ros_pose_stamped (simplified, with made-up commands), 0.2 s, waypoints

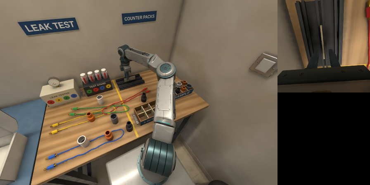R 679 -102 66, 0 0 -100, -100 3 0, 29. Base. Head -26 46. Camera -3 115 607, 63 -30 -72, -43 -90 0
pose: {position: {x: 0.6795, y: -0.1020, z: 0.0656}, orientation: {x: 0.696, y: -0.718, z: -0.001, w: 0.001}}
gripper: {position: 0.0287}
base: {forward: 0.0000, left: 0.0000, turn_left: 0.000}
head: {pan: -0.449, tilt: 0.800}

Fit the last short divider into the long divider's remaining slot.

pose: {position: {x: 0.6795, y: -0.1020, z: 0.0496}, orientation: {x: 0.694, y: -0.720, z: 0.002, w: -0.001}}
gripper: {position: 0.0280}
base: {forward: -0.0001, left: 0.0000, turn_left: -0.001}
head: {pan: -0.466, tilt: 0.802}
